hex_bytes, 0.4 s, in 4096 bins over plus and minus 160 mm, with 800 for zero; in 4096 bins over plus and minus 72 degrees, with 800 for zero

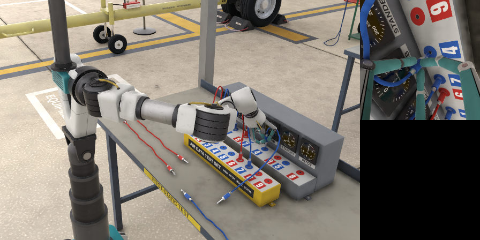R 371 894 1421, 43 83 36, -89 31 34, 10, tips 0 -13 199, 6 3 197, -12 8 199. Base. Camera 1020, 0 49 87, 100 -1 0

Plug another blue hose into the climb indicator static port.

82081583F800800800FFF800800800800800800800800800800800800
